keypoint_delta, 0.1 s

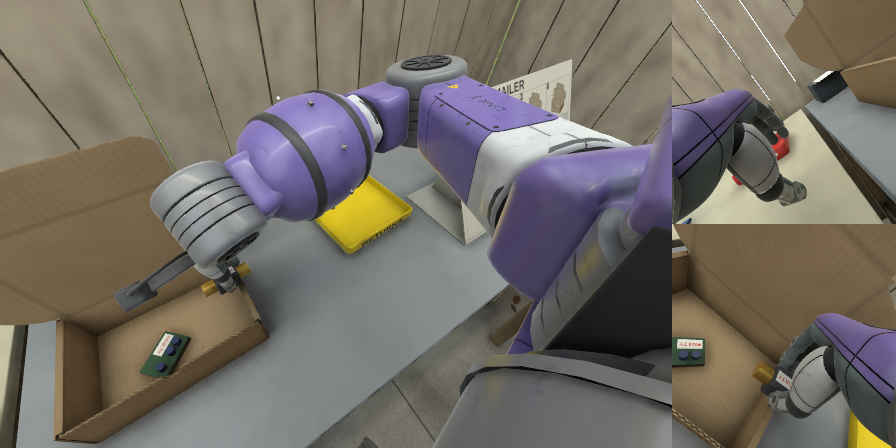R -175 367 219, 5 100 -3, -67 6 74, 24, tips 15 26 124, 20 65 125, 4 65 125, -13 60 121. L -465 423 -74, -27 82 50, 39 57 -72, 60, tips 15 -9 124, 22 -84 126, 4 -84 125, -13 -85 122. Base. Head -46 48. Camera 1264, 0 75 67, 100 0 0

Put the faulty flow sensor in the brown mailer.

R482515465479503518498498496t502527490i500484495m501491497r501496498 L500500500502502497499497503t500500500i500500500m500500500r500499500 B500500500
